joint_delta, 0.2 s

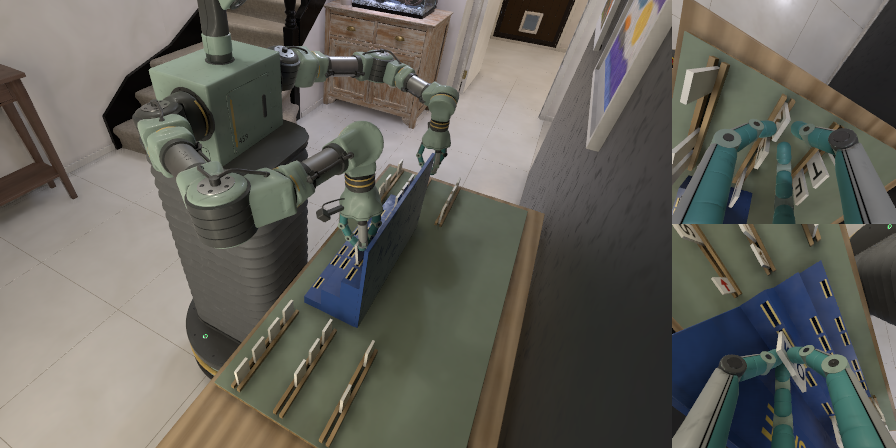R joints 98 33 -90 109 -127 111 99, 492 -133 209, 13 -2 -99, -50 86 -9, 2, tips 0 -9 145, 11 6 146, -6 2 145. L joints 72 65 -78 91 -130 101 54, 495 442 82, 5 0 -100, 50 86 2, 20, tips 0 18 147, 16 -9 147, -16 -9 147. Torso joints 368. Base. Camera 704 -700 804, -33 67 -67, 88 48 4

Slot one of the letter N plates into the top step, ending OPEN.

R493504498511485491509498t500509495i484491490m513495492 L490497501498500489505501t500500500i500500500m499500500 B500500500
